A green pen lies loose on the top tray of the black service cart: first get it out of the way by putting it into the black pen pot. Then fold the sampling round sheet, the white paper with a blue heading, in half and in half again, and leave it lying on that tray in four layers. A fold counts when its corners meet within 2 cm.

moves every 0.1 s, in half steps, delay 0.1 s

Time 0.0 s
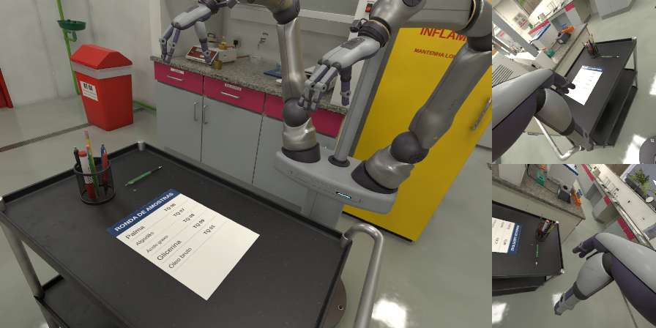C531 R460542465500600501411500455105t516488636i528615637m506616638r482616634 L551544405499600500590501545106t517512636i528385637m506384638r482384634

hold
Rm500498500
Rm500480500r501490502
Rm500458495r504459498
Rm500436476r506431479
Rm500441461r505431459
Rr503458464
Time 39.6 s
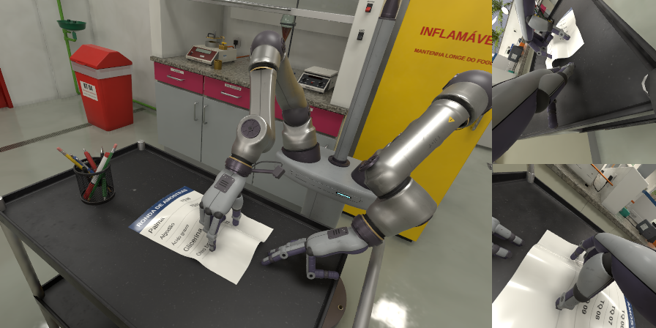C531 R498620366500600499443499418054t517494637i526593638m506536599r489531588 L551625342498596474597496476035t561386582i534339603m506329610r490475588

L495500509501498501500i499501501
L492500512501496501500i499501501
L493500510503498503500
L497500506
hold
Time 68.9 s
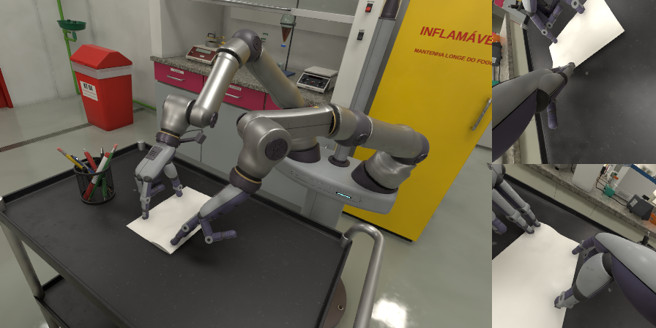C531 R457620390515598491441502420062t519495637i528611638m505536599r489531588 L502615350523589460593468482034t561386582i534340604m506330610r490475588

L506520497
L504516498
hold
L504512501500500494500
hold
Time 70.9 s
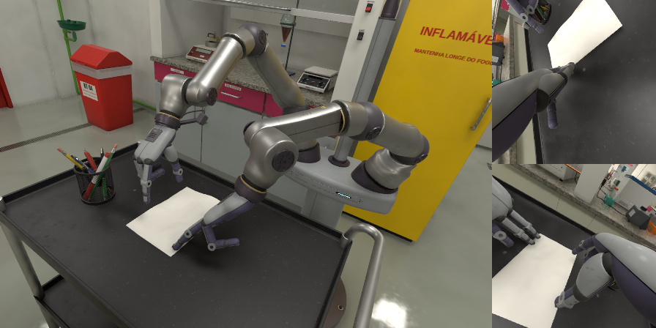C531 R457607391515599493445502416061t519495637i528611638m505536599r489531588 L502617349520590461594471481034t561386582i534340604m505330610r490475588

R506472500499488501500
R510474498497478503500
R513488498500470503500
R514494500500466503500
R517496500499464504500
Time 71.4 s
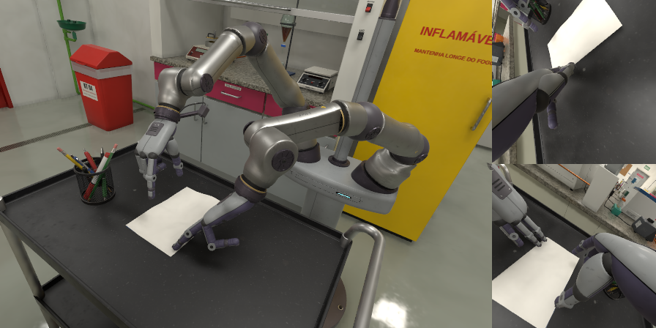C531 R460603390514599495462500407061t519495637i528611638m506536599r489531588 L502617349520590461594471481034t561386582i534340604m505330610r490475588

R517498500499464504500
R517500500499464504500
R514500500499466504500
R514500500500466503500
R516502501500466503500
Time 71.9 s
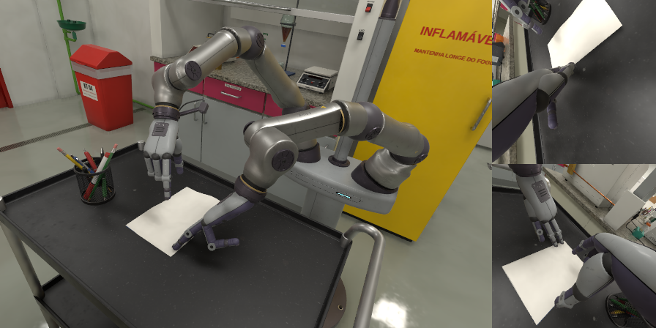C531 R464602390511599498498498400061t519495637i528611638m506536599r489531588 L502617349520590461594471481034t561386582i534340604m506330610r490475588

R516502501499466504500
R516500501499466504500
R516500501500466503500
R517502500500466503500
R514502500499466504500
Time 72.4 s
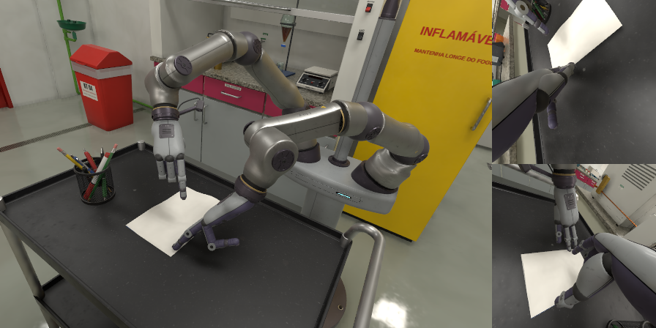C531 R469602391507600500531498405061t519495637i528611638m506536599r489531588 L502617349520590461594471481034t561386582i534340604m506330610r490475588

R516500501499464504500
R517500500500464503500
R517500500500466503500
R516502501500468506500
R516500501500466506500
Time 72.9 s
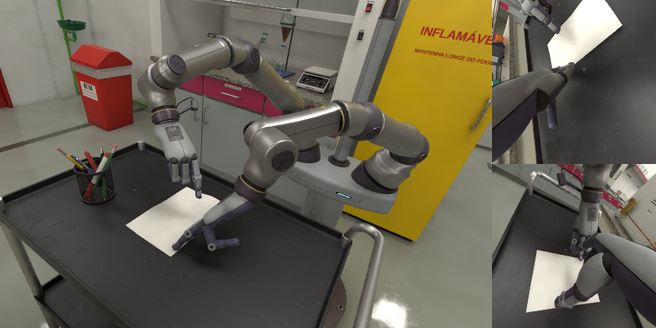C531 R473602391503600500560499420061t519495637i528611638m505536599r489531588 L502617349520590461594471481034t561386582i534340604m505330610r490475588

R517500500500466503500
R517500500500466503500
R514500500499468504500
R507502501500480503500
hold
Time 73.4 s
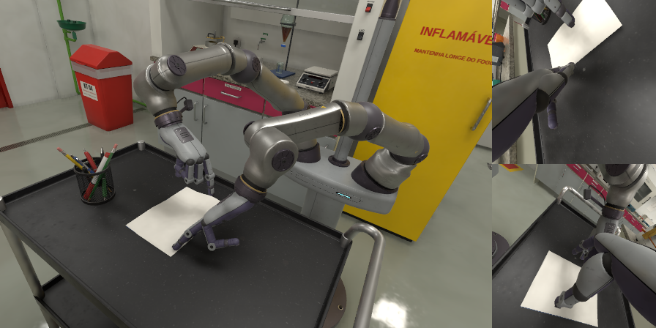C531 R476602391499600500580501440061t519495637i528611638m506536599r489531588 L502617349520590461594471481034t561386582i534340604m506330610r490475588

hold
R501500499
hold
hold
R500520500
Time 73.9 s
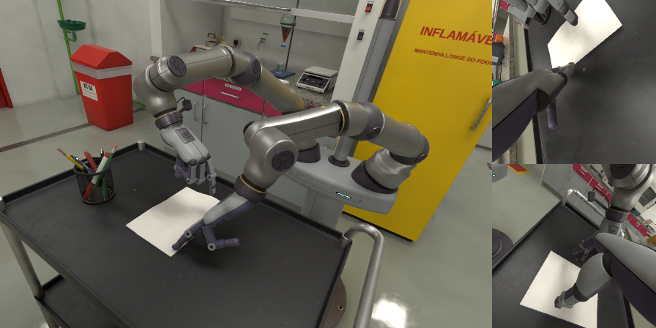C531 R477602391499600500580501441061t519495637i528611638m506536599r489531588 L502617349520590461594471481034t561386582i534340604m506330610r490475588

R500540497
R500548497
R500546497
R499544499
R501540499 L500500500
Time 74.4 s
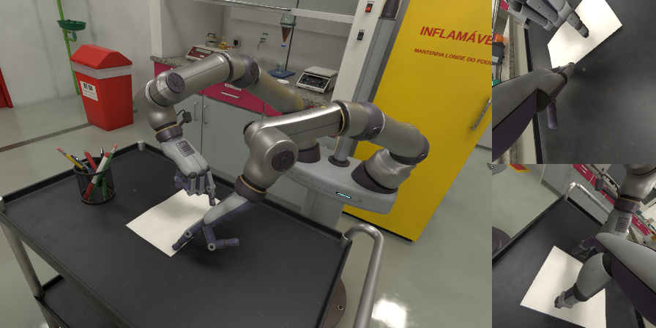C531 R477613390499600500580501440061t519495637i528611638m506536599r489531588 L502617349520590461594471481034t561386582i534340604m505330610r490475588

R500532500 L500486500
R500524500 L503470500
R500512500 L511458500500500500500
R500504500 L523456497501498501500
L539474493503496506500
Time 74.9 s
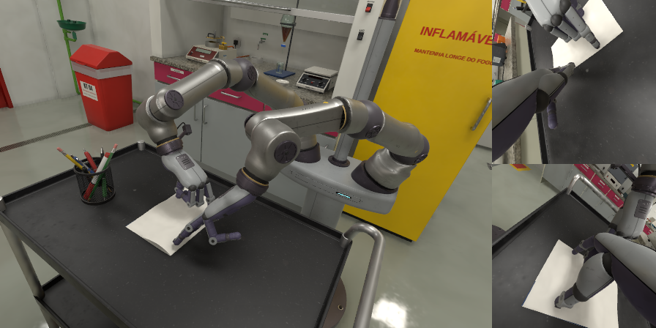C531 R477619390499600500580501441061t519495637i528611638m505536599r489531588 L505609349520590461594472482034t561386582i534340604m505330610r490475588

L532494495503498506500
hold
hold
L500500500
hold
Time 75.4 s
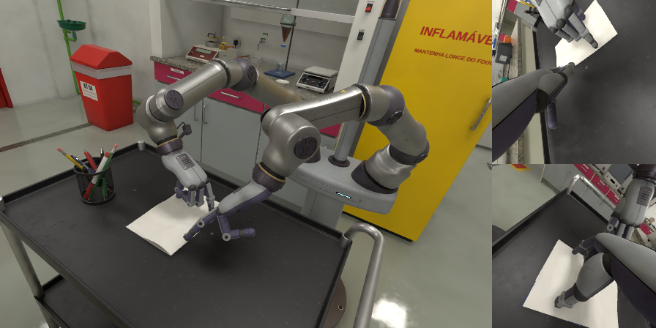C531 R477619390499600500580501440061t519496637i528611638m505536599r489531588 L509609348518591463595474482034t561386582i534340604m505330610r490475588

hold
R500500500 L500500500
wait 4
R500502500 L520504500500498500500
R499504501 L542508496
L565510493504496504500
L580510491507494510500
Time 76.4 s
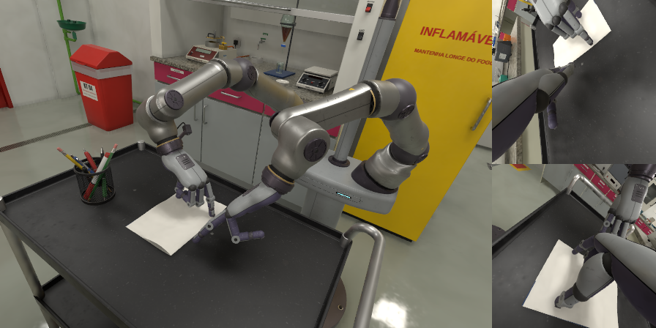C531 R477619390499600500580501440061t519496637i528611638m505536599r489531588 L519610347517592465596477484034t561386582i534340604m505330610r490475588

L590508489507494513500
L588508492509494514500
L586510491507494513500
L586512491507494513500
L579516490507494513500
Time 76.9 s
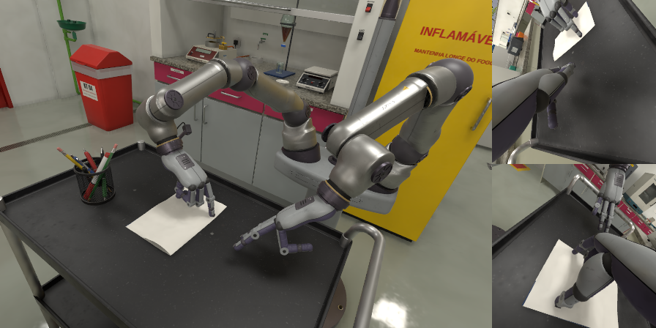C531 R477619390499600500580501440061t519496637i528611638m506536599r489531588 L541613345507595471599489488034t561386582i534340604m506330610r490475588

L566524491506496508500
L540536496504498504500
L516546498
L503544500
L500532500
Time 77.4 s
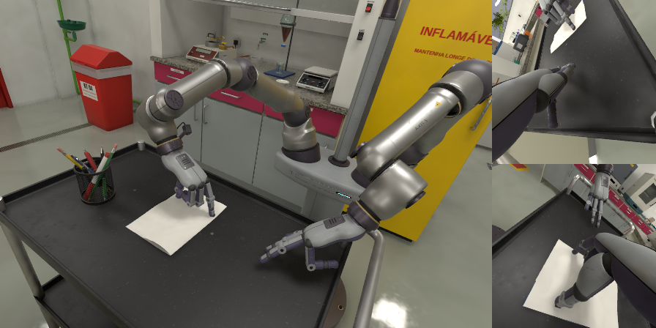C531 R477619390499600500580501440061t519496637i528611638m505536599r489531588 L550623344503596474599494490034t561386582i534340604m506330610r490475588

L499516501
hold
L500502500
hold
R500504497
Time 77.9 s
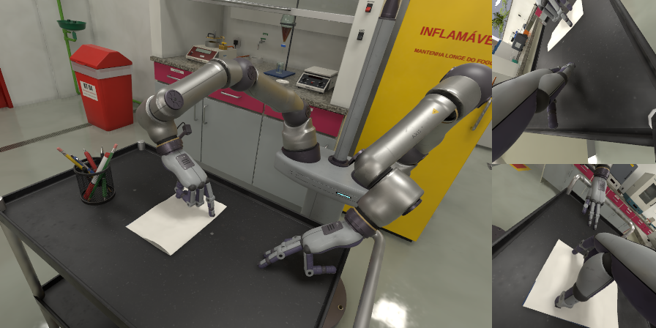C531 R477619390499600500580501440061t519496637i528611638m506536599r489531588 L550625344503596474599495490034t561386582i534340604m505330610r490475588

R506504494500508500500 L500504500
R511504488500516500500 L500506500
R517504485500520500500
R519502480500522500500
R521504478500526500500
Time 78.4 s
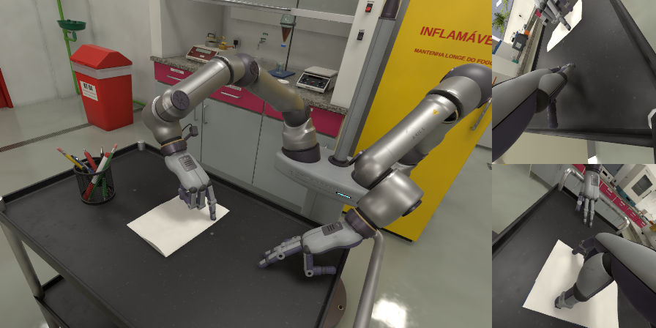C531 R480619387500600500570500428062t519495637i528611638m506536599r489531588 L550625344502596474599495490035t561386582i534340604m505330610r490475588

R523504475500530500500
R523504475500532500500
R525504474500532500500
R522504474500532500500
R522504471500534500500
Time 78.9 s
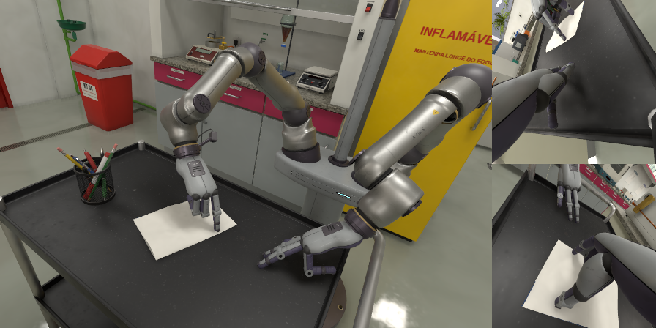C531 R486620381500600501548501412062t519495637i528611638m505536599r489531588 L550625344502596474599495490035t561386582i534340604m505330610r490475588

R521504473500534500500
R521504473500534500500i500501500
R521504473500534500500
R521504473500532500500
R518504473500532503500
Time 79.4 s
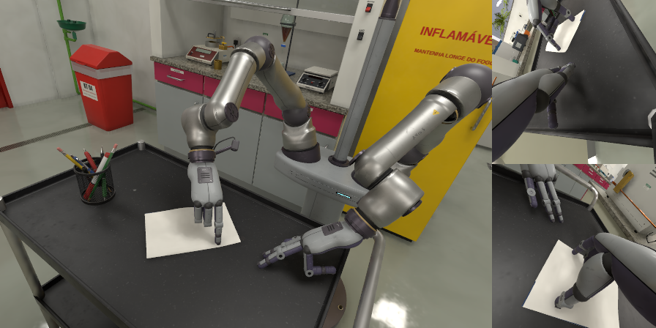C531 R491620374501600501518501402062t519495637i528611638m506536599r489531588 L550625344502596474599495490035t561386582i534340604m505330610r490475588

R515504473500532503500
R515504476500530500500
R511504480500526500500
R508504483500522500500
R507504484500520500500
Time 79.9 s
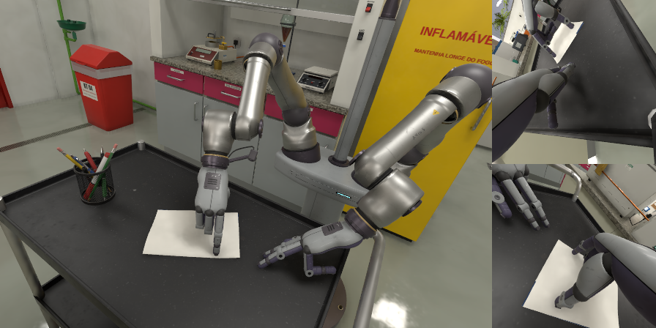C531 R494620367500600501491501400061t519495637i528611638m505536599r489531588 L550625344502596474599495490035t561386582i534340603m505329610r490475588

R505504486500518500500
R507504487500516500500
R505504486500518500500
R507504484500520500500
R507504481500524500500
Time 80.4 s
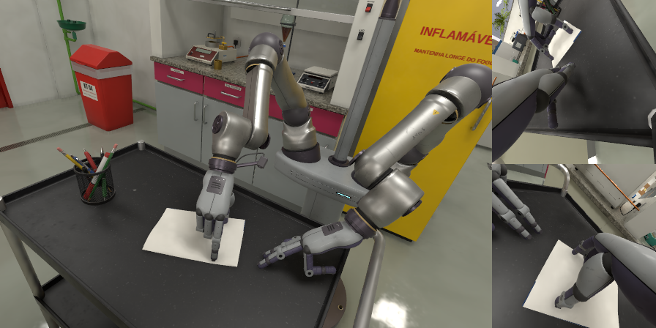C531 R496620364500600501476501403061t519495637i528611638m506536599r489531588 L550625344502596474599495490035t561386582i534340603m506329610r490475588

R507504479500526500500
R504504479500526500500
R502504483500526500500
R501504487500522500500
R500504489500518500500
